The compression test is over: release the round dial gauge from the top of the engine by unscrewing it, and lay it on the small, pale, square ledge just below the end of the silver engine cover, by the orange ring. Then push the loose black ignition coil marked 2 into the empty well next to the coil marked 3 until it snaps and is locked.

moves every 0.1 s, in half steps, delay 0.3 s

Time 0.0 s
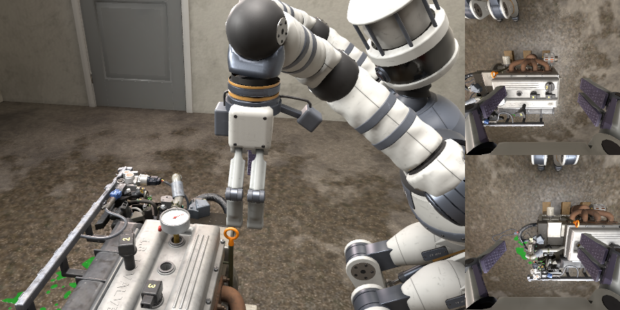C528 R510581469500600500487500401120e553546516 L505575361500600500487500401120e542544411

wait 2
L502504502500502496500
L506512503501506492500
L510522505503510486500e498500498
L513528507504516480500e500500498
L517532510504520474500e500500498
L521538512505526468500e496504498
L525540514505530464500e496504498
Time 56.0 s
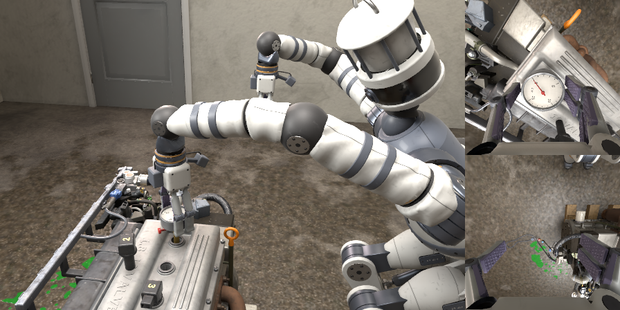C528 R524612526500600500487500401120e580574558 L467630423500600500547500412079e529564397

L500500500498622500500
L502500500500622500500
L500500500500622500500
L500500500500620500500
L500500502500622500500
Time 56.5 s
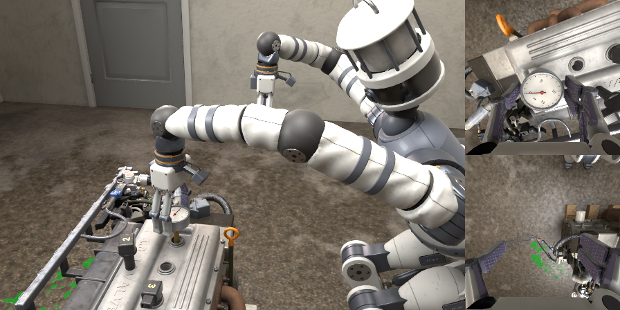C528 R524612526500600500487500401120e580574558 L467630423500600500447500415079e528566394

L500500500500622500500
L500500500500622500500e495512486
L500500500500622500500
L500502498500622500500
L500500500498622502500
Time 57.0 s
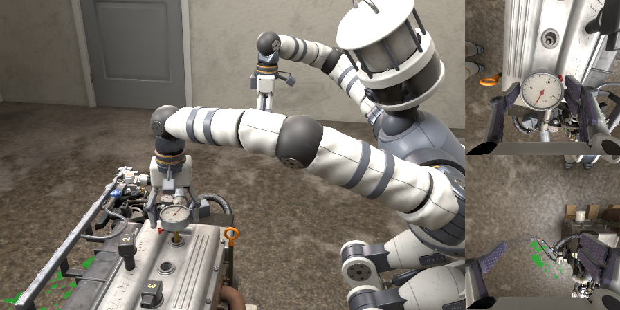C528 R524612526500600500487500401120e580574558 L467630423500600500400500502079e527567391

L500500500500622502500
L500500500500620500500
L500500500500622500500
L500500502498614500477
L500500500498576500500
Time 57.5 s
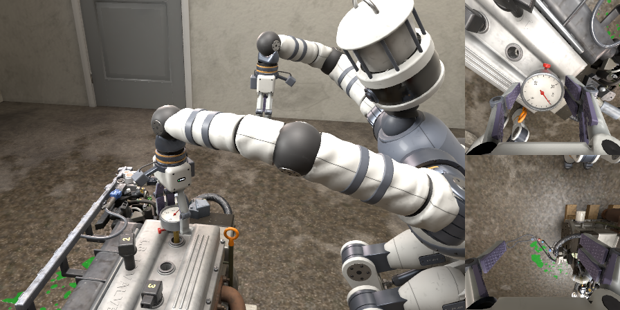C528 R524612526500600500487500401120e580574558 L467630423499600500451500587079e526569389

L500500500500532500500
hold
hold
hold
hold
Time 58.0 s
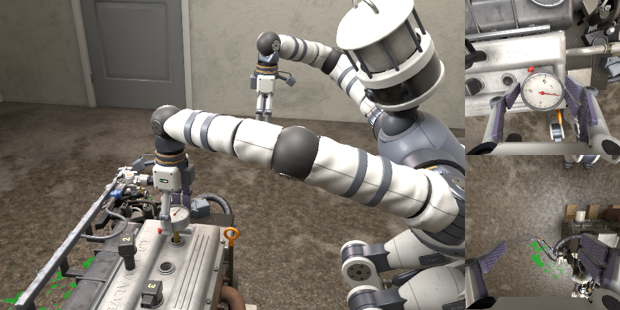C528 R524612526500600500487500401120e580574558 L467630423500600500524500597079e525571388

hold
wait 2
L500500500500452500500e498504498
L500500500500406500500
L500500500500378500500
L500500500500378500500
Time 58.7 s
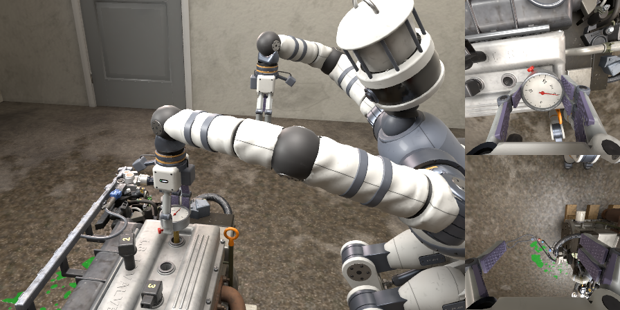C528 R524612526500600500487500401120e580574558 L467630423500600500524500597065e525571388

L500500500500380500500
L498500500500378500500
L498500500500378500500
L498500500500378500500
L498500500500376500500
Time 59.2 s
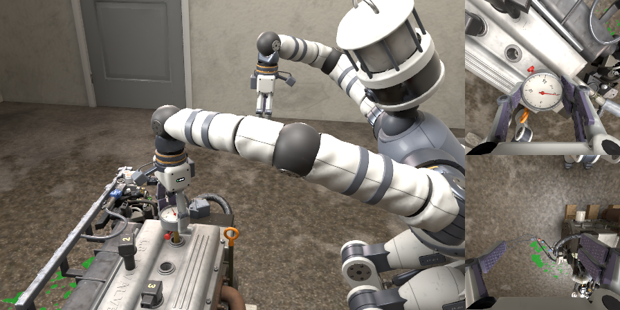C528 R524612526500600500487500401120e580574558 L467630423500600500438500578065e526569389

L498500500500376500500
L498500500500376500500e503496506
L498500500500378500500
L498500500500378500500
L498500500500378500500
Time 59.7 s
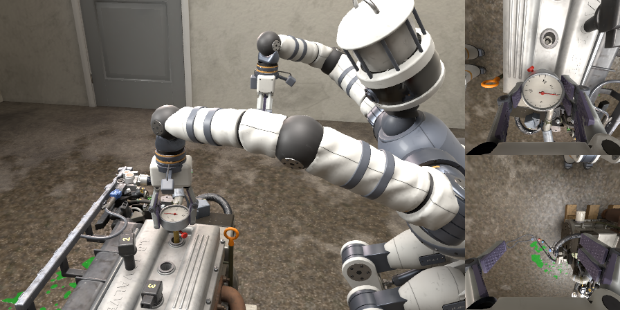C528 R524612526500600500487500401120e580574558 L467630423500600500401500485065e527567392

L498500500500378500500
L498500500500376500500
L498500500500376500500
L498500500500376500500
L498500500500378502500
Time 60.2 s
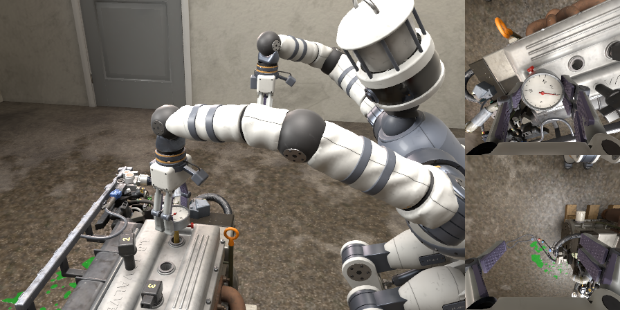C528 R524612526500600500487500401120e580574558 L467630423500600500462500408065e528565394

L498500500500378502500e505494507
L498500500500378502500
L498500500502376500500
L498500500502376500500
L498500500500378502500
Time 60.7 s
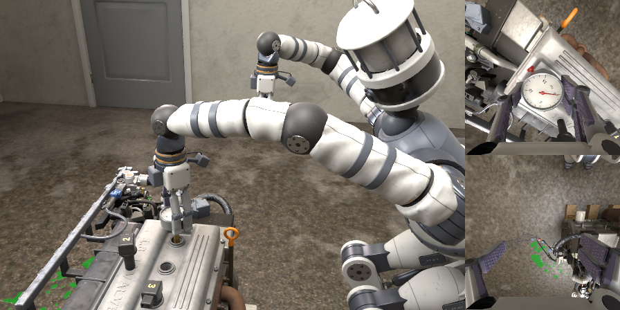C528 R524612526500600500487500401120e580574558 L467630423500600500568500427065e529564398

L498500500500378502500
L498500500500386502514
L498500500500424502500
hold
L500500500500494500500
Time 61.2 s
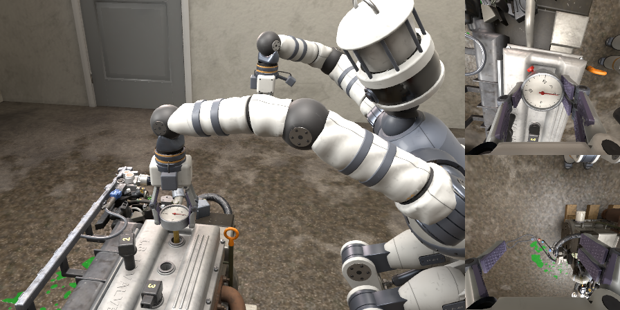C528 R524612526500600500487500401120e580574558 L467630423500600500599500513065e530563401

L500500500500506500500
L500500500500540500500
L500500500500576500500
L500500500498604500500
L500502500498614502503
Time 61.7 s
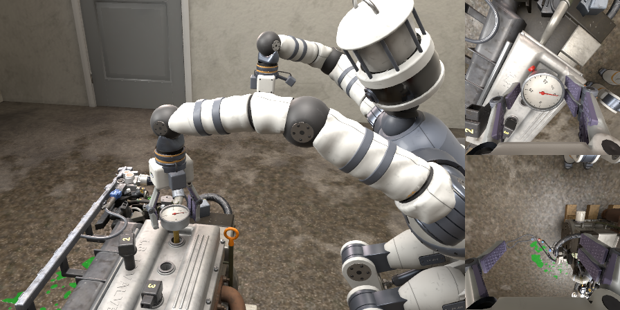C528 R524612526500600500487500401120e580574558 L467630423500600500590500544080e531563403

L500502500493618507500
L500500498487612513500e515468485
L502500500478588520500
L502502498474562526500e518462479
L502504500471546530500e508476457
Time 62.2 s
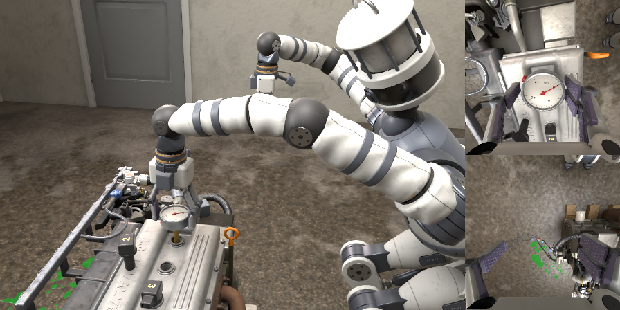C528 R524612526500600500487500401120e580574558 L467630423498600499594502465079e531562400

L500502500469542533500e499490446
L498500500460532547500e499496464
L496500498452524562500e500498496
L494498501456514562500e500502518
L496500502467508553474e495512530
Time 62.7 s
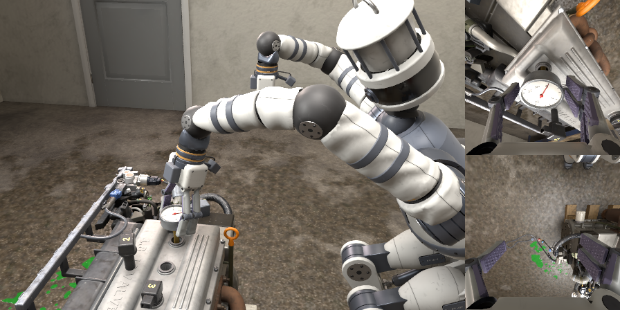C528 R524612526500600500487500401120e580574558 L468631423473595484559503419083e534555393

L496500500481502534500e492516521
hold
hold
hold
hold
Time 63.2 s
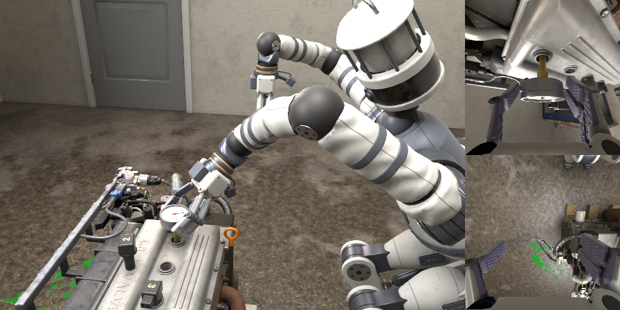C528 R524612526500600500487500401120e580574558 L467631423433565464548501412083e533556395

hold
L500500500
hold
hold
hold
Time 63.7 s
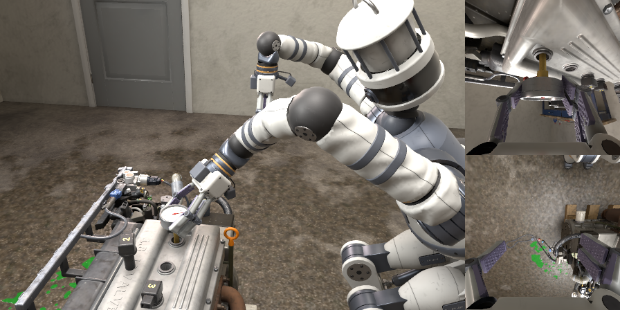C528 R524612526500600500487500401120e580574558 L467631423433564463548500412066e533556395

hold
L500498500500478502500e487524515
L500496500500458502500
L500494500500444500500e483550553
L500492500500444502500
L500492500498444502500
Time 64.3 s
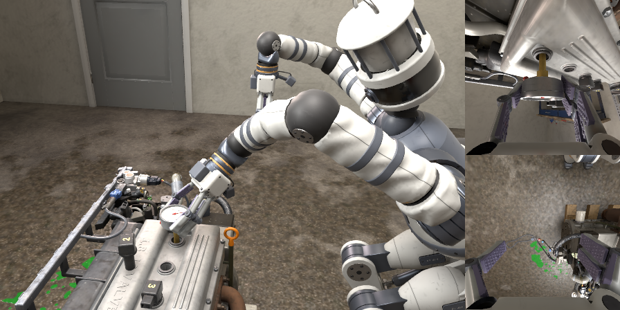C528 R524612526500600500487500401120e580574558 L467631423436564458556500417066e532558396

L500492500498448502500
L502494502500466502500
L500500500
hold
hold
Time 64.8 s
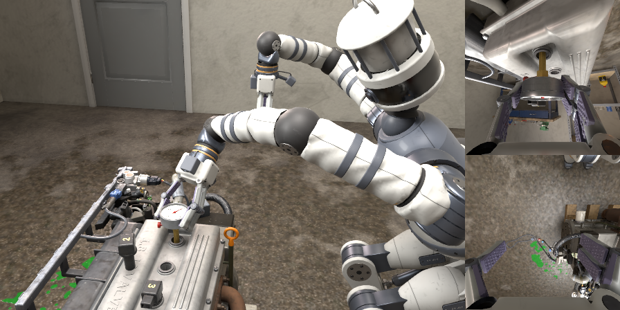C528 R524612526500600500487500401120e580574558 L467630423462565433587500451066e530571410

hold
L500486500
L500468500
L500444500
L502428502498500498500
L504418504497504494500e514472499
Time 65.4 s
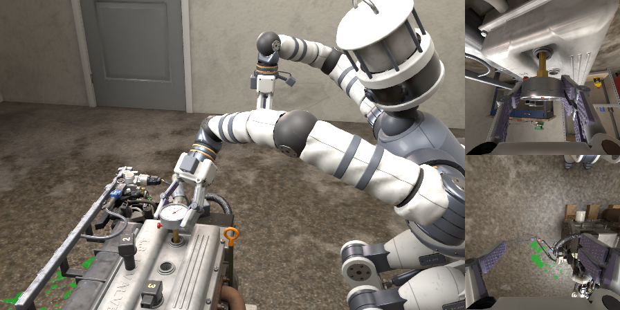C528 R524612526500600500487500401120e580574558 L467630423463564433588501453066e530573412

L507422509493514485500e514472499
L515440515485536465500e514472495
L522460524475560444500e512474497
L525482530470574431500e508482495
L527492533468578429500
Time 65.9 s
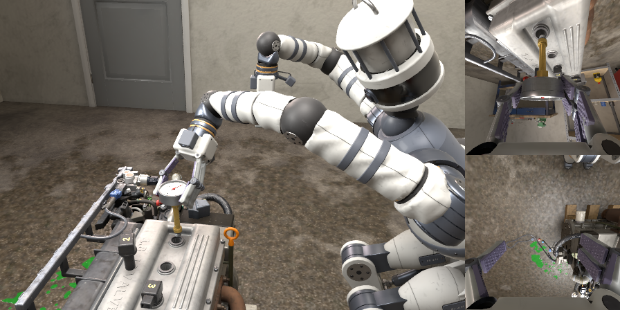C528 R524612526500600500487500401120e580575558 L468613424464565433586496449066e533566412

L529500533468580431500
L529504533470580433500
L529508533470582435500
L529512535470582435500e500498496
L529514535467584437500e496504496
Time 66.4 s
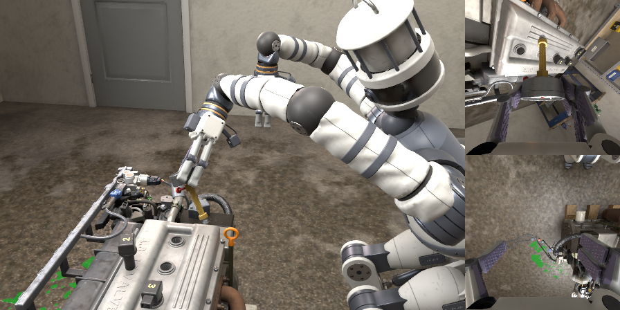C528 R524612526500600500487500401120e580574558 L474608431462570439529446421066e535561411

L527518533467584439500
L527522533469586443500
L529524533469588443500
L529526533469590445500e495504493
L527528533469592447500e491510491
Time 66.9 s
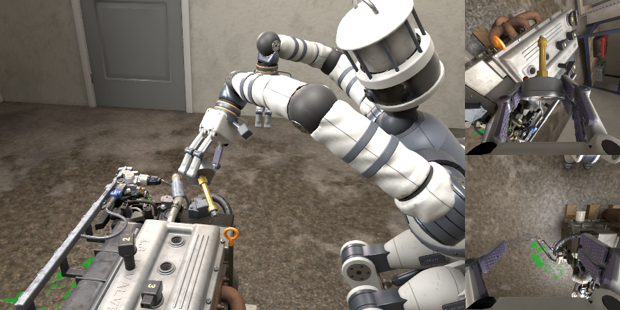C528 R524612526500600500487500401120e580574558 L481611439461575447444435449066e535560410

L527534533470594449500
L527538531470594453500
L527544533470594455500
L527552533472594457500e484524495
L529568535481586466500
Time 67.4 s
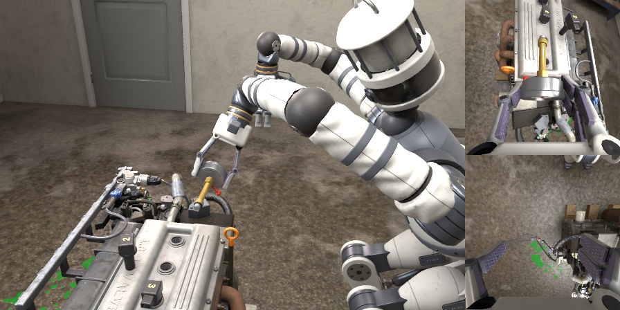C528 R524612526500600500487500401120e580574558 L488618447460581458409468525066e534561409

L529586535492572473500
L525606530505548484500
L520614524515524491500e473556488
L513604513
L505586507508502499500
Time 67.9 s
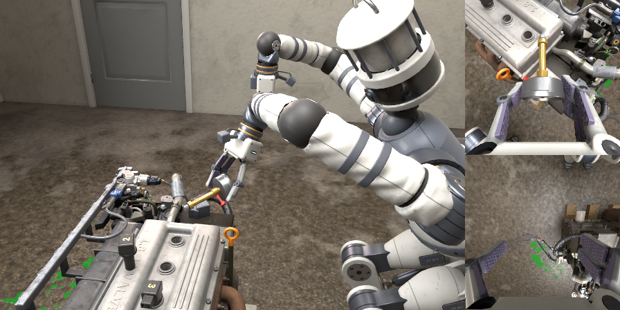C528 R524612526500600500487500401120e580574558 L495633455459587472448503585066e531566407

L500556502
L500534500
L502520500
L500516500
hold
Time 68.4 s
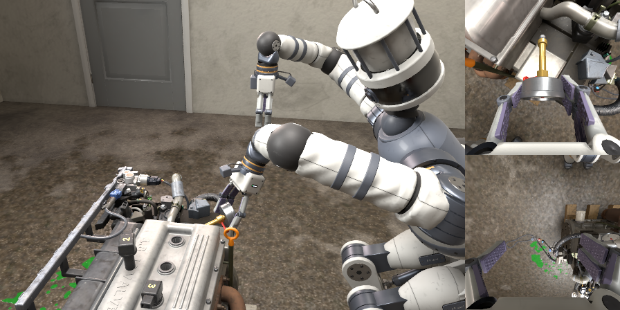C528 R524612526500600500487500401120e580574559 L497657459460590483458498591066e526578407

hold
L500502500500500500518
hold
hold
hold
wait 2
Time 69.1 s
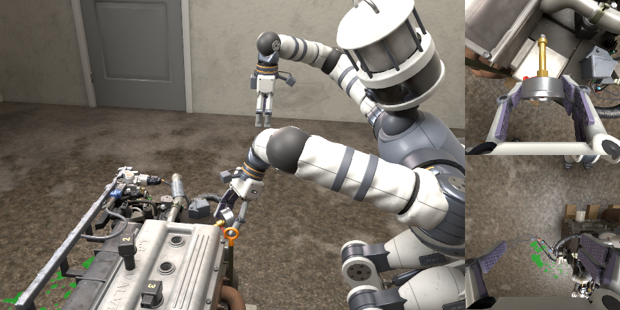C528 R524612526500600500487500401120e580574558 L497660459460590483458498591066e526579407

hold
hold
L502498500
L508484503
L514464505
L519436508e509464493
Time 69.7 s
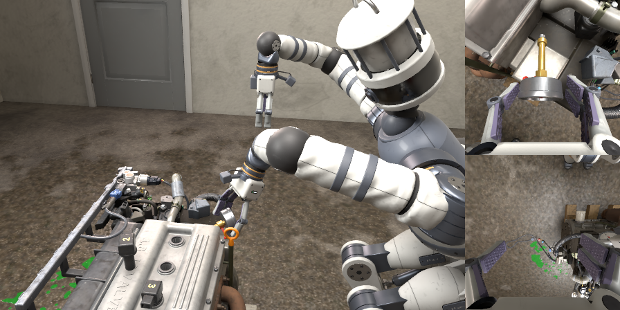C528 R524612526500600500487500401120e580574558 L497660459460590483458498591084e526579407

L522414504500496500500e511456489
L516392495508482503500e514444479
L503382484517464508500e515440467
L489380469527444510500e506456450
L476384456533430513496e496482437
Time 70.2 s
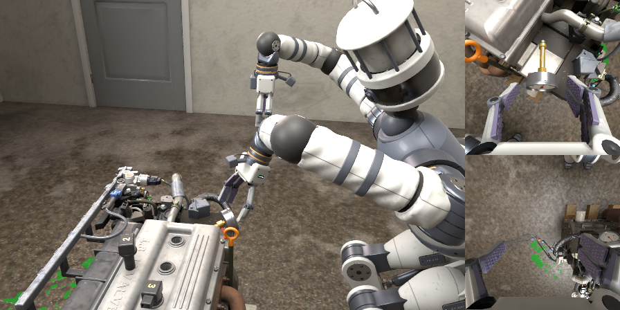C528 R524612526500600500487500401120e580575558 L501646460460590484457497590084e528573406

L463392443537420515500e496486431
L452402431541412516500e504478432
L442414425545408518500e510474431
L437428418547404518500e510480431
L433442416547406516500e510488435
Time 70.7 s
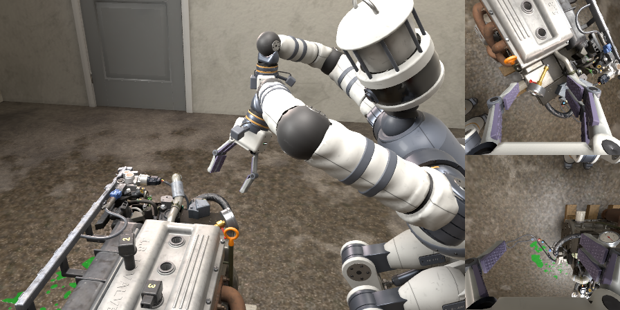C528 R524612526500600500487500401120e580575558 L497618450459590486420471553081e529564393

L433456416547406516500e503506438
L431470416547406516500e497524440
L431482416549406516500e497526444
L429492413549406516500e501522448
L429504415549406514500e502524452
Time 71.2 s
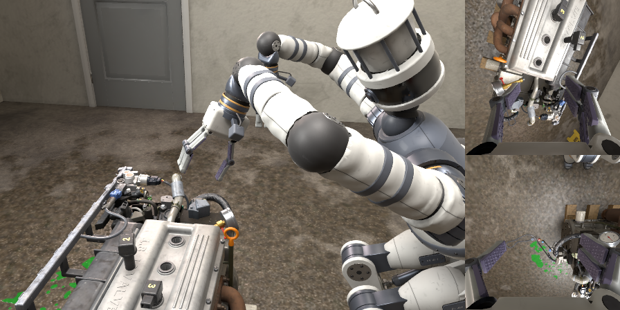C528 R524612526500600500487500401120e580575559 L481603430457589488417456466080e531560376

L431518422551406515500
L432532424551408515500
L436546434545418512500
L443558445537432509500
L457554466522460506500e489536491
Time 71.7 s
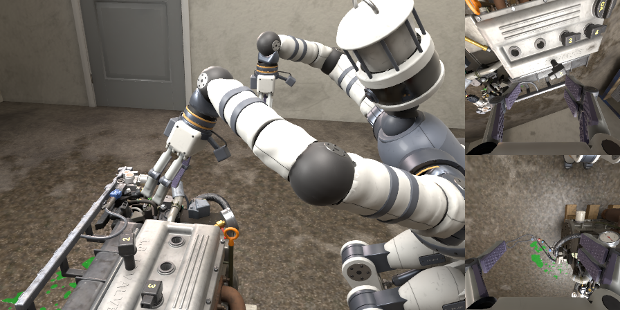C528 R524612526500600500487500401120e580574559 L464604410455589491477479405080e530566364

L473540484508484505500
L488520497
hold
hold
hold
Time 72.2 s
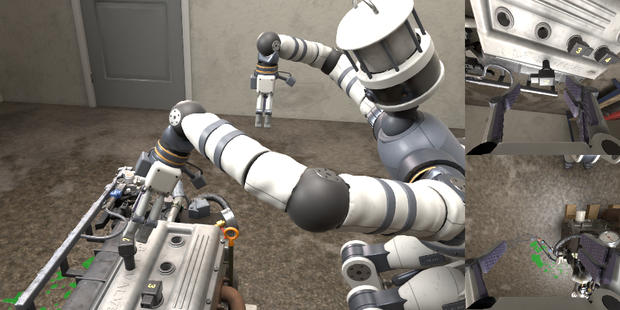C528 R524612526500600500487500401120e580574558 L453615400454588492518500402080e529574360

hold
L490518499500500500497
L482536498
L478546498500500498500
L480540498
L482532498
L486526497
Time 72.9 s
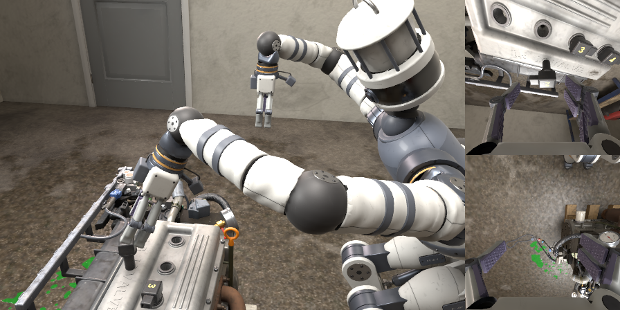C528 R524612526500600500487500401120e580574558 L451618400453588492517500402079e528576360

L492514497
hold
hold
L500500500500500500465
hold
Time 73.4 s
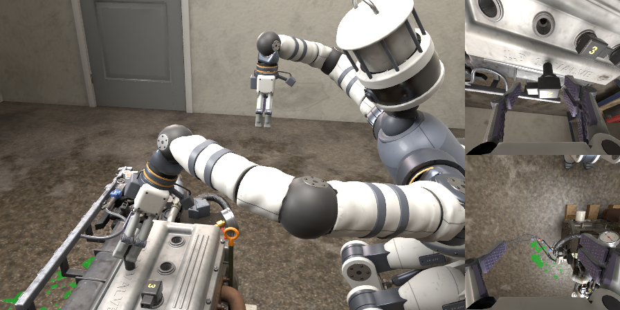C528 R524612526500600500487500401120e580574558 L447626399454588492517500401077e526579362

hold
hold
hold
hold
hold
hold
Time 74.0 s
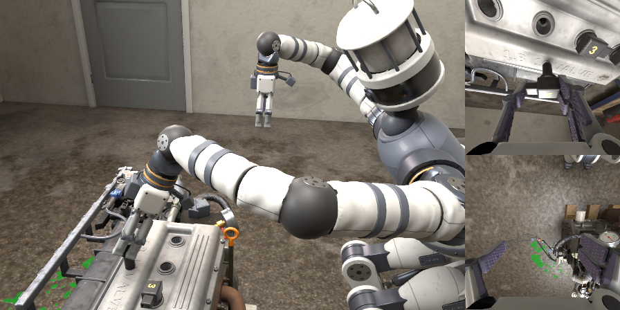C528 R524612526500600500487500401120e580574558 L447626399454588492517500401054e527579362

L504484502500502500500
L516470505500508500500
L547464514500522500500e522488458
L578476521500536500500e528494438
L586504524500540500500e532506431
L574530523500536498500
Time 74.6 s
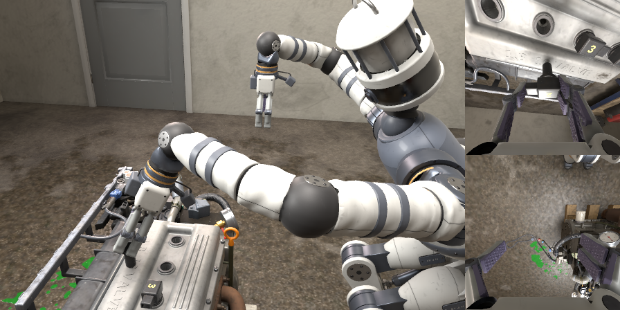C528 R524612526500600500487500401120e580574558 L449622400453588493514500401054e528577359

L545544514500524498500
L518536506
L504520502502502498500
hold
hold
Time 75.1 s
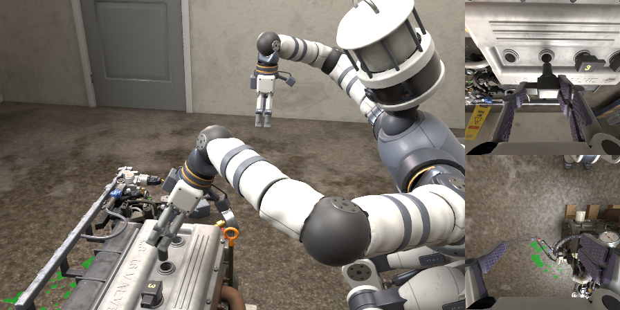C528 R524612526500600500487500401120e580574559 L465625404452588505488499401054e533579348

L500498500
hold
L500502498498500500500
L500506498
L498510498498500500500
L500510500
L500510500
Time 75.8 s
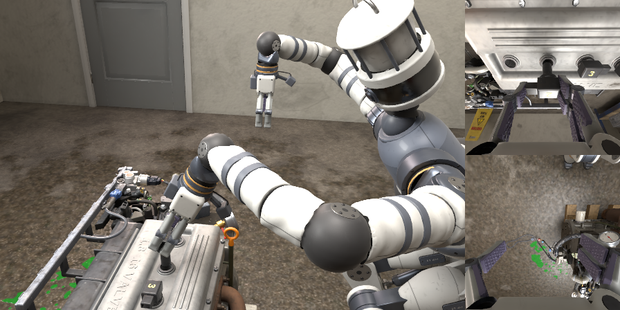C528 R524612526500600500487500401120e580574558 L465628404453588506487500401054e533581347

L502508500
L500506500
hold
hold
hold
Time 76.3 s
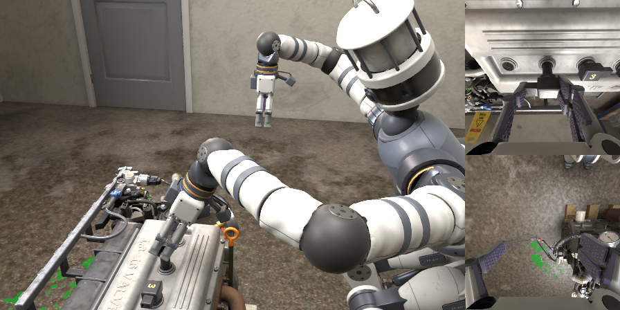C528 R524612526500600500487500401120e580574558 L465631404453588506487499401054e533581347

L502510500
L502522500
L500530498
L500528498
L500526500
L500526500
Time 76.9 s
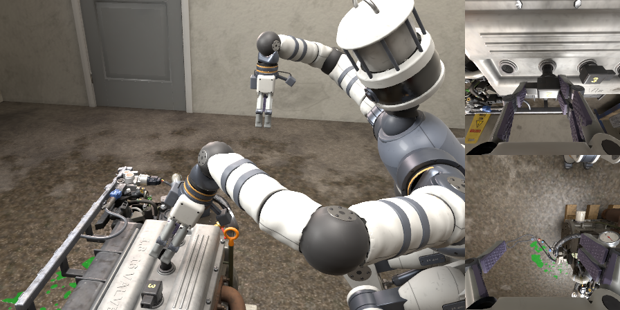C528 R524612526500600500487500401120e580574558 L465633404453588505487499401054e533582347

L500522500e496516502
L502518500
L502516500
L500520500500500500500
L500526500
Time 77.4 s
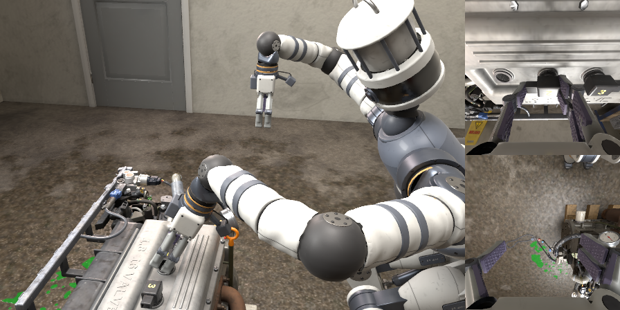C528 R524612526500600500487500401120e580574558 L465640404453588505487499401054e532586347

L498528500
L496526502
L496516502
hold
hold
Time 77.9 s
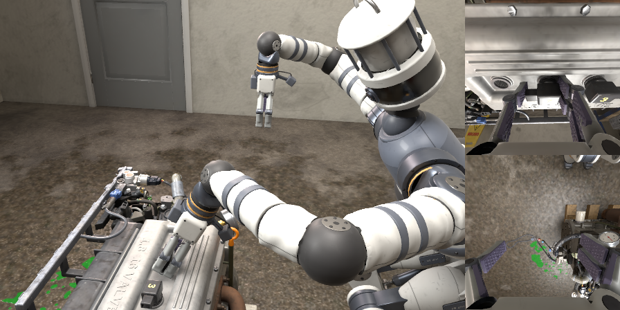C528 R524612526500600500487500401120e580574559 L466642404453588504487498401054e532586347

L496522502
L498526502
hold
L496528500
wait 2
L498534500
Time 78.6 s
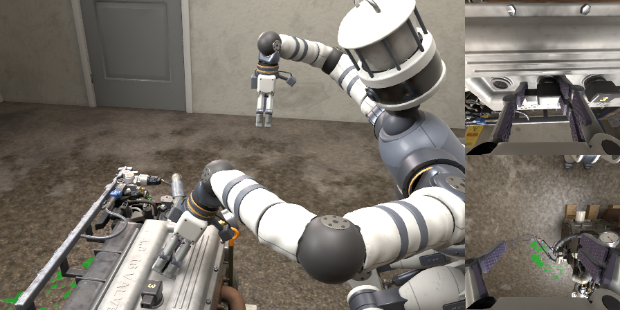C528 R525612526500600500487500401120e580574558 L466642404453588503487497401054e532586347

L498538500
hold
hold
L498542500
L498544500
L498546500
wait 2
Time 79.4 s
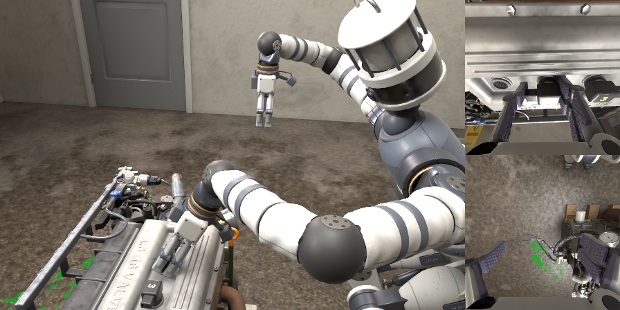C528 R525612526500600500487500401120e580574558 L466642404452588503487496401054e532586347

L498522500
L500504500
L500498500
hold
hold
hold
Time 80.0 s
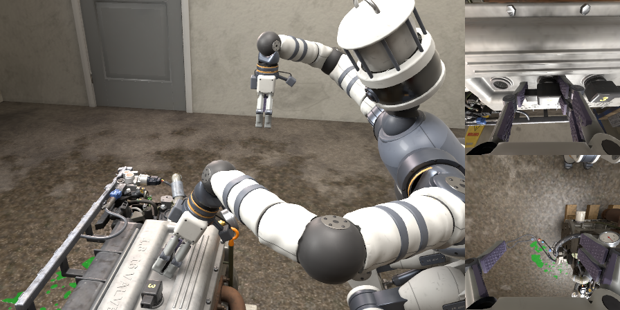C528 R524612526500600500487500401120e580574559 L466642404453588504487497401054e532586347

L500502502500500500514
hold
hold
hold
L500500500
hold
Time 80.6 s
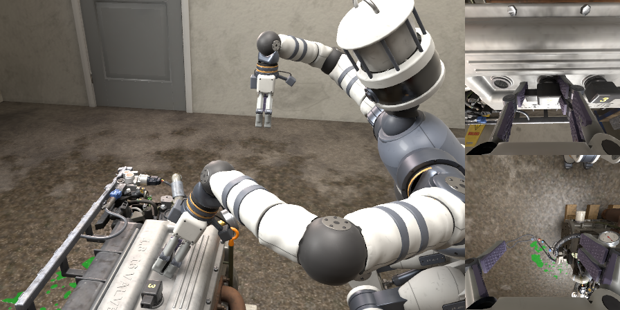C528 R524612526500600500487500401120e580574558 L466642404453588505487499401054e533586347

L500498498
L496490500
L494482499
L494484501
hold
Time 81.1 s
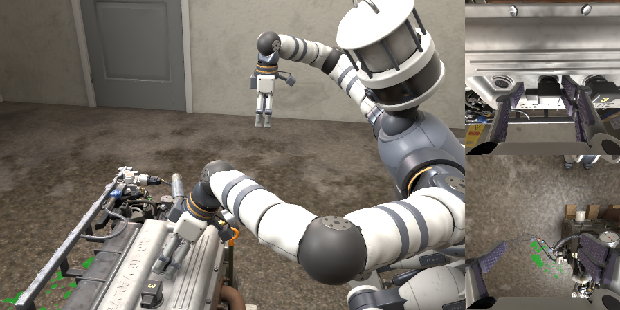C528 R524612526500600500487500401120e580574558 L466642404453588505487499401068e533586347

L500500500
L500500500500500500474
hold
L500500500
hold
hold
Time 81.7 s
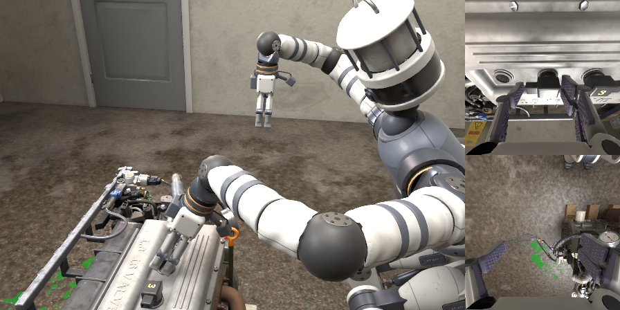C528 R524612526500600500487500401120e580574558 L465639404453588505487499401068e532584347

hold
L500502500
L500506500
L500510500
L500518500e498512500
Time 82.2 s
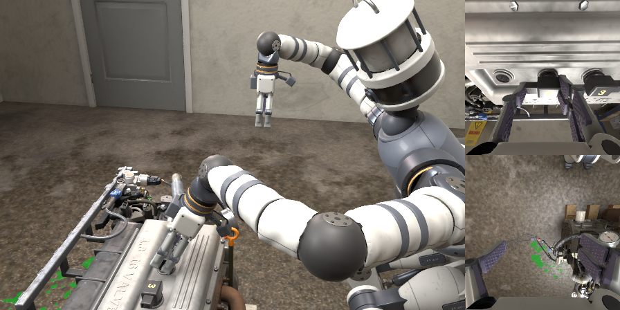C528 R524612526500600500487500401120e580574558 L465639404453588505487499401054e532584347

L500528498e498518498
L502536498
L502542498
L502542498
hold
hold
